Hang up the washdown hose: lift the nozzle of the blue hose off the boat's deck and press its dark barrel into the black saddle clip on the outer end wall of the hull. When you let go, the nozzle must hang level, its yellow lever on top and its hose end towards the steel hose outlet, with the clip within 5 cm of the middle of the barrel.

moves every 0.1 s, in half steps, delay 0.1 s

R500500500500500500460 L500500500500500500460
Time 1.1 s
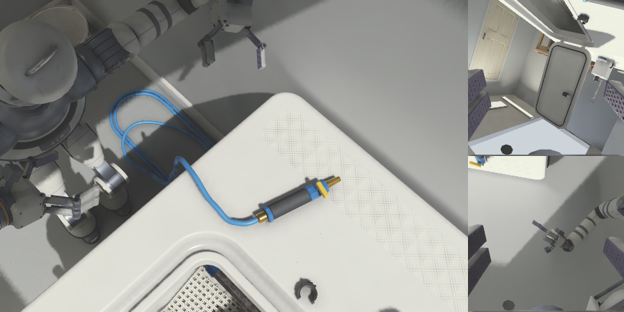C565 R439713340567541562428515567120e342722293 L516719409509530405591536520120e483757492

R502502501494494495460 L504506493504502495460
R504504500486486488460 L509516482509508487460
R506508501472476480500 L515530465517514475500
R508510502460464472500 L521542452524518465500
R511512501454458466460 L525548445529520459500
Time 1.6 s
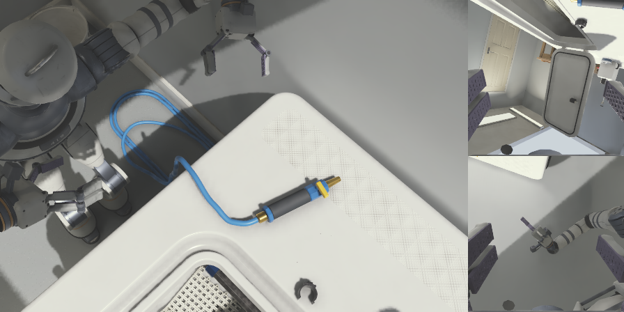C565 R440714340563543564423532555098e345722292 L518724404506537407596523516120e484754491

R513512502451456463477 L528550443533520456500
R513514502451456463500e543506494 L528550443531520455463
R512514504451456463500e545506495 L527550444530520457500
R513514502453456464500e541502498 L527550444530522457500
R513512502451456463500e538498501 L528550443530526457500
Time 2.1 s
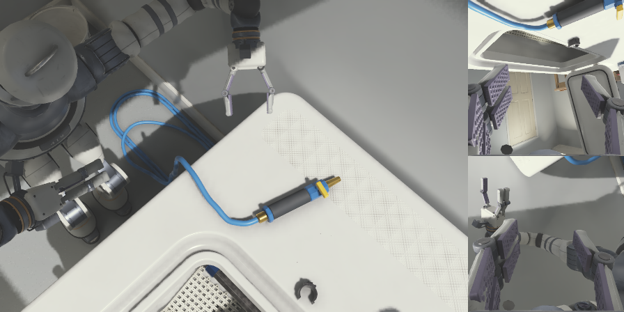C565 R443718341553552567428570502062e355723291 L526736390508559419599483498080e491743484

R511514501453458464500e537496502 L528550443530528457500
R511512501451458463500e534496503 L531550442531532460500
R512512499451456463500e530498503 L530550443531534460500
R513514502451456463500e531498504 L530550443530536461500
R513514502451458463500e527498504 L532550444530536461500
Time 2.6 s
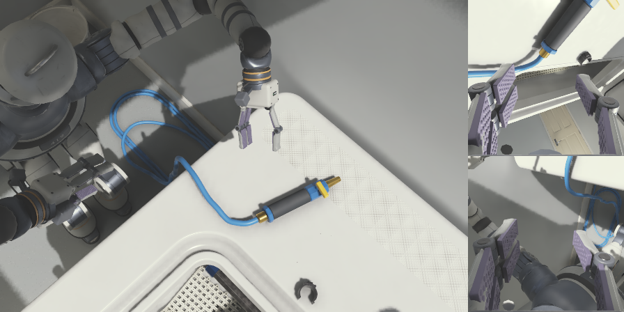C565 R446721340547564561464577448062e364722291 L533749375511575435582456463068e498731471

R513512502451458465500e522498504 L532550444530536461500
R511510501454458466500 L529546445529534463500
R512510499458462468500 L527544451526532466500
R509510500466470474500 L522534460520526472500
R506506501474476480500 L518526469516518477500
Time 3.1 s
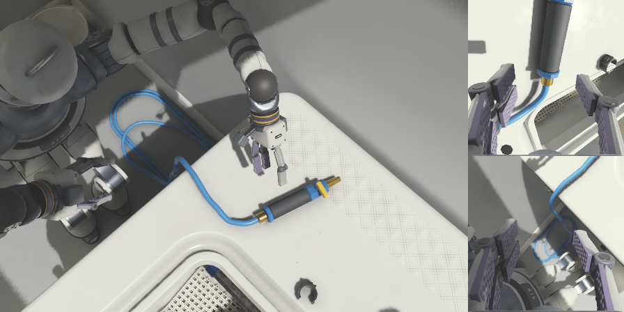C565 R449724341547572551509553416062e370722292 L540761362519585451550449430068e503724452

R504504502484484488500 L510514480510510485500
hold
L503500499501502498500
R500500500
L500500500
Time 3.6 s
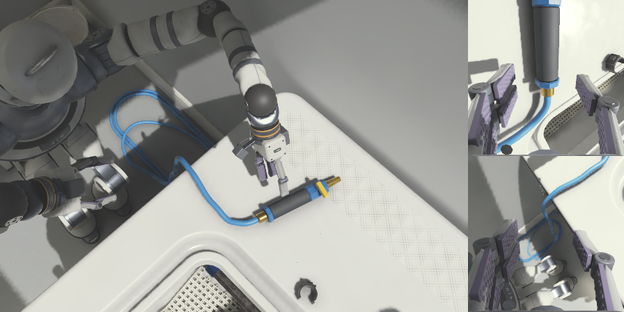C565 R450725341548573548521544412062e371722293 L542764358523587456540450423068e504723446

L501504498500498500488
L504514491
L508530484
L512544475
L514554471
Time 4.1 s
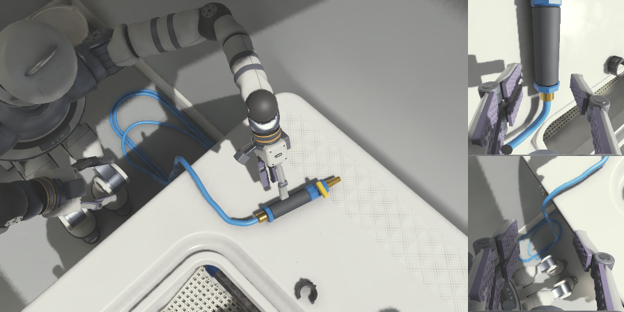C565 R450725341548573548521544413062e371722293 L543768356523587456541450423056e504724444

L514552471
L512548475
L509536482
L506526487
L504512493
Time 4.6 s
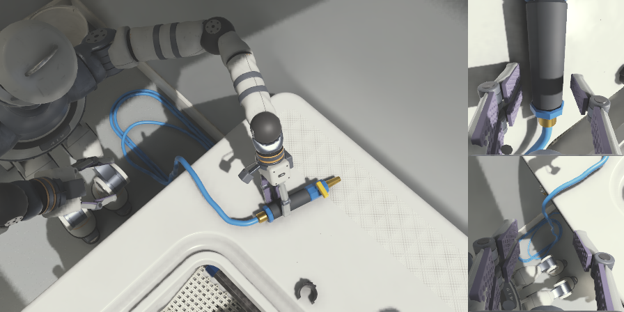C565 R450725341548573548521544413062e371722293 L546780350523587456541451423056e506729437

hold
L501506498498500499500
L501506498498500499460
L501506498498500499460
L501506498500500500460
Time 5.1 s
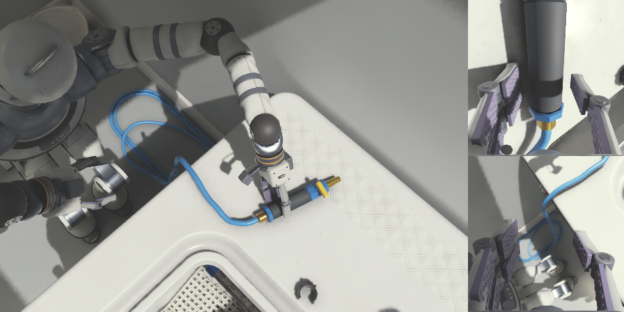C565 R450725341548573548521544413062e371722293 L547780350523587456540450423056e506729437

hold
hold
L501504498498500499460
L500502500498500499463
hold
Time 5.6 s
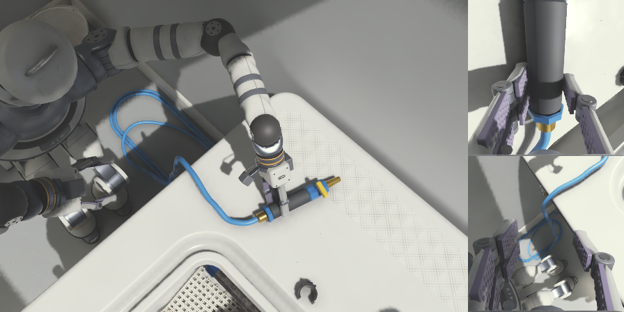C565 R450725341548573548521544413062e371722293 L547781349524586455540450424037e506729437

hold
hold
R504504500491492496500 L493480501
R510508503482480491500 L482460505502504501500
R515514505472468484500e529504505 L459446511503522499500
R518518504465460481500e535508506 L437452516504542500500
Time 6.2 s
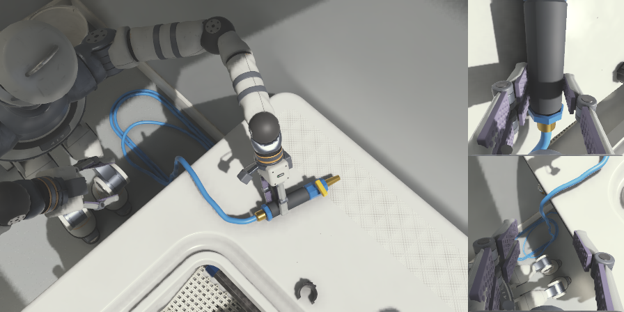C565 R451726341547575547527538412062e372721293 L545777350523586455540450423037e505728438

R522520506461456479500 L426466519506554501500
R522520506459454480500 L421478519509560500500
R522520506459456480500 L423484520507562499500
R522520506460454478500 L421486519507564499500
R523518507460454478500 L423488520508564502500e497494505
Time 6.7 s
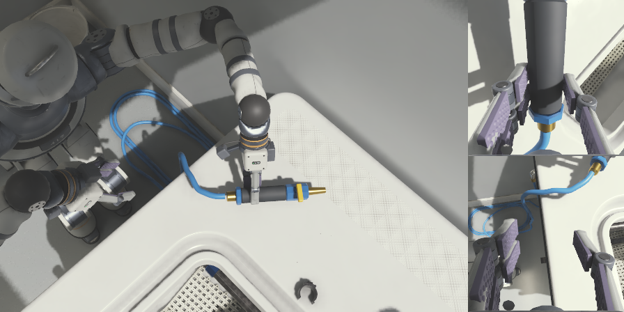C565 R456730342545581538563502423062e380722295 L527769354503589454502454411037e505727445

R524520505460454478500 L423488520508562502500
R526522506459456480500e525508508 L426488519504562502500
R529528510461454481500 L428494520499562502500
R537536511460454482500 L430498519496564505500
R545544513459454484500 L431498517493562505500
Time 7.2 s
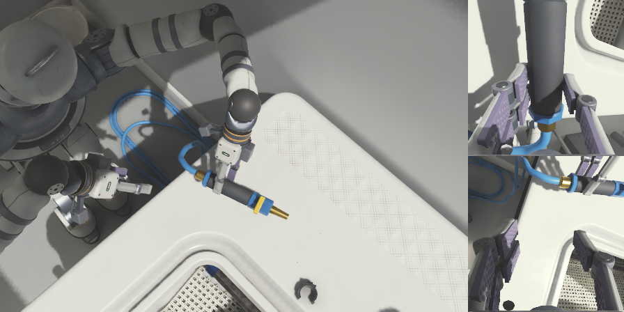C565 R462736344546584527585466461062e387723298 L509767359480590461455456422037e505727446

R550548516458456486500 L431498517493562505500
R552550517458456486500e541512520 L433498518493562505500
R548546517461460488500e538516519 L440500517495556506500
R542542514468464489500 L449500513496546505500
R533532510475472492500 L462498510496534503500
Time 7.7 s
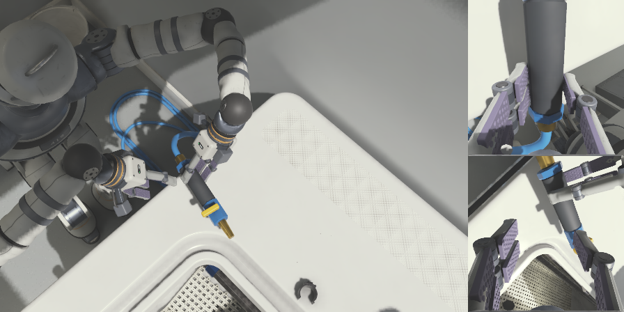C565 R475748348548586515586450511062e397725303 L492768364458587472424450458037e506730445

R522522506483480494500 L474498507497524501500
R512510504491490496500 L487498505499514502500
hold
hold
hold
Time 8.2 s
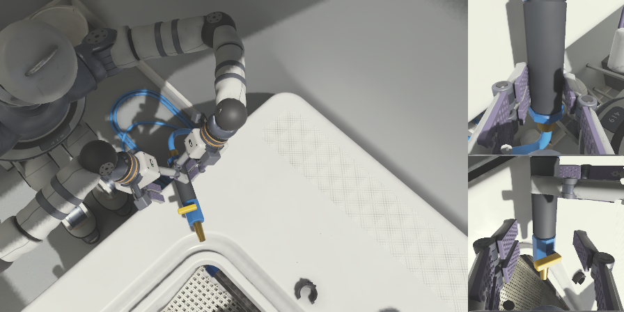C565 R480753350550586511580449531062e401727305 L486768365452585479419448474037e506731443

hold
hold
hold
hold
hold
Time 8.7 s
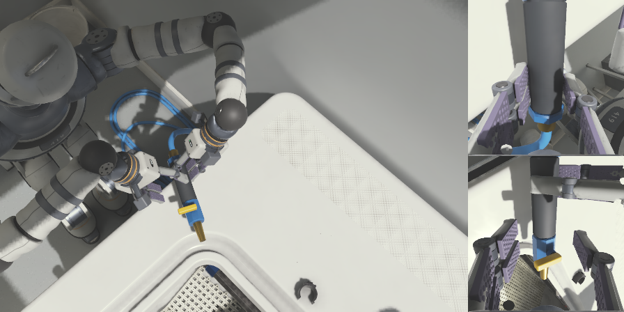C565 R480753350550586511580449531062e400727305 L486768365452585479419448474037e506731443

hold
hold
R505512503501500503496
R512526504
R520540505501502503500
R524546505501502503500e519526507
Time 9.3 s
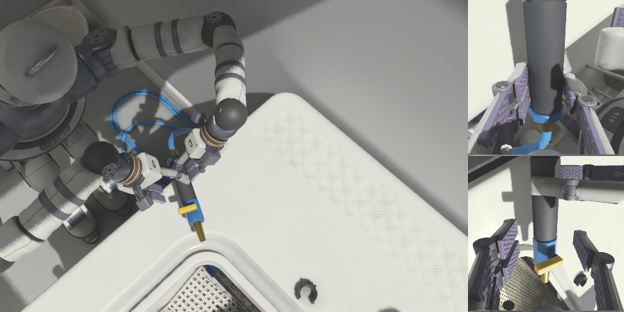C565 R481755350549586511581450531062e401727305 L486768365452585479419448474037e506731443

R524546505e519528507
R522542506e515524505
R518532504e511518505
R512522504
R506512501
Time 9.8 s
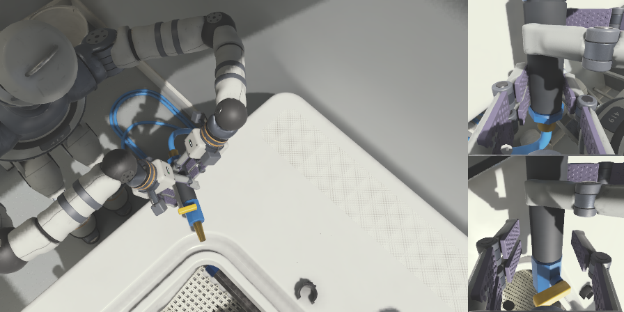C565 R487766351548587511582451530058e406733307 L486767365452585479419448474037e506731443

R502504501
hold
R500500500500500500460
R500500500500500500460
R500500500500500500460
hold
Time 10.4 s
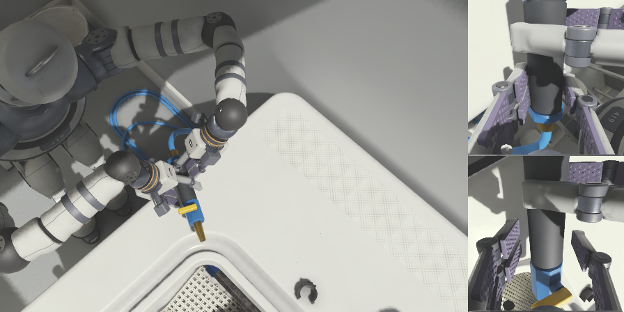C565 R488768352548587511582451530058e406734307 L486768365452585479419448474037e506731443

hold
R498500499500500500460
R498500499500500500490
R498500499500500500490
R500500500500500500490
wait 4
L500500500500500500519
hold
